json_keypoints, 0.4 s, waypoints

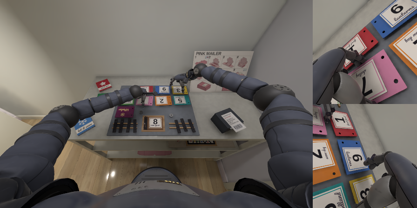R 681 -151 91, 1 1 -100, 71 70 2, 96, tips 15 -9 124, 24 102 125, 6 102 125, -10 40 66, -21 39 59. L 623 90 25, 1 0 -100, -100 5 -1, 88, tips 15 5 124, 24 -97 126, 6 -98 125, -10 -40 66, -21 -39 60. Base. Head 0 52. Camera 125 0 616, 61 0 -79, 0 -100 0
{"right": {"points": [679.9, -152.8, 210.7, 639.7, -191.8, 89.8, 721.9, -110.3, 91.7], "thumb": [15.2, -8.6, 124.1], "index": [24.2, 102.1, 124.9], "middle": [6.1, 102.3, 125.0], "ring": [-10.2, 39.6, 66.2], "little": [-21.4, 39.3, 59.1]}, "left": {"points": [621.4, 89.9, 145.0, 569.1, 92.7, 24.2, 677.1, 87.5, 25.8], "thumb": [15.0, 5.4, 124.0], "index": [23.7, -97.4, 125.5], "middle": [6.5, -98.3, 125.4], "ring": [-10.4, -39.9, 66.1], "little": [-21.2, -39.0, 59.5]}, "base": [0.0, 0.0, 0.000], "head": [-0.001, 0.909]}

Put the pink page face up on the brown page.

{"right": {"points": [679.9, -152.8, 210.7, 639.5, -191.8, 89.8, 722.0, -110.2, 91.7], "thumb": [15.3, -7.8, 124.1], "middle": [6.1, 102.4, 125.0], "ring": [-10.2, 39.7, 66.2], "little": [-21.5, 39.7, 58.7]}, "left": {"points": [621.4, 89.9, 145.1, 577.7, 92.3, 24.5, 668.6, 87.9, 25.8], "thumb": [15.1, -7.5, 124.9], "index": [22.8, -93.0, 126.2], "middle": [6.5, -92.9, 125.3], "ring": [-10.2, -40.3, 61.4], "little": [-20.3, -40.1, 54.9]}, "head": [-0.001, 0.907]}
